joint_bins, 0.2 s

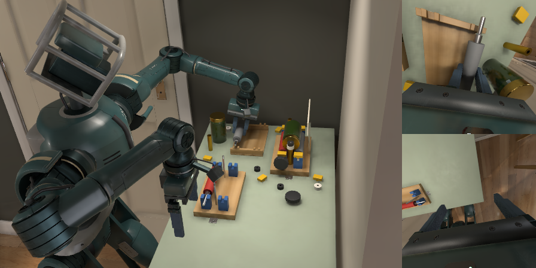R joints 133 51 -108 117 -60 93 -117, 363 -200 271, 0 -1 -100, 0 -100 1, 110. L joints 102 82 -114 94 93 -89 -80, 359 498 52, -20 0 -98, -98 1 20, 29. Torso joints 383. Base. Camera 635 -919 957, -25 81 -53, 97 23 -9

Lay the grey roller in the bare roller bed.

128 128 128 128 128 128 128 255 138 130 141 142 131 107 141 0 128 128 128 128
